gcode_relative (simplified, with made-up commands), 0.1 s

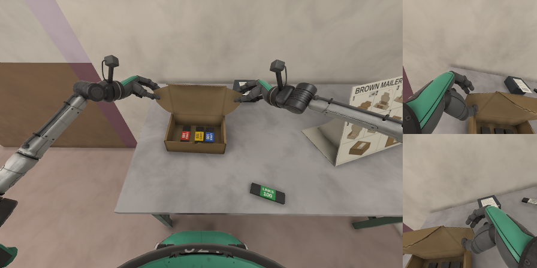R 595 -143 963, 28 74 -61, 93 -36 -1, 34, tips 15 23 125, 24 71 126, 6 71 126, -10 40 66, -22 39 60. L 612 176 966, 20 -76 -62, -97 -25 0, 34, tips 14 -22 125, 24 -71 126, 6 -71 125, -10 -40 66, -21 -40 59. Base. Head 0 46. Camera 120 0 1321, 63 0 -78, 0 -100 0

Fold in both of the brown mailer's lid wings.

T1 G91 G1 X0.0 Y0.0 Z0.0 A0.0 B0.0 C0.0 S30.8
T1 M100 (thumb) 0.0 3.0 0.0
T1 M100 (index) 0.3 -3.3 0.0
T1 M100 (middle) -0.3 -3.1 0.1
T2 G91 G1 X0.0 Y0.0 Z0.0 A0.0 B0.0 C0.0 S31.6
T2 M100 (thumb) 0.3 -2.6 -0.3
T2 M100 (index) 0.0 3.1 0.0
T2 M100 (middle) 0.0 2.1 0.0
